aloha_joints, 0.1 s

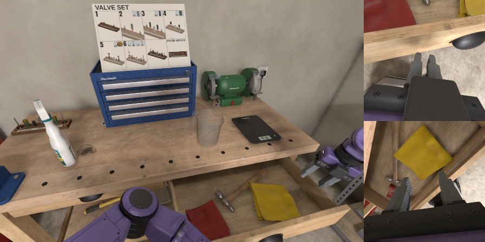R joints 91 64 92 81 -47 -100 -110, 574 -367 942, 10 25 -96, -36 -89 -27, 51. L joints 70 -11 73 100 -105 -126 161, 347 -142 797, 67 1 -74, 2 -100 0, 13. Torso joints 702. Base. Head 10 35. Camera 137 15 1436, 81 14 -57, 18 -98 0
[1.217, -0.192, 1.270, 1.754, -1.833, -2.200, 2.812, 0.14, 1.591, 1.109, 1.613, 1.419, -0.821, -1.750, -1.912, 0.54, 0.702, 0.000, 0.000, 0.000, 0.176, 0.609]

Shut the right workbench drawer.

[1.171, -0.196, 1.193, 1.713, -1.974, -2.178, 2.824, 0.14, 1.590, 1.108, 1.613, 1.419, -0.822, -1.748, -1.913, 0.54, 0.703, 0.000, 0.000, 0.000, 0.176, 0.610]
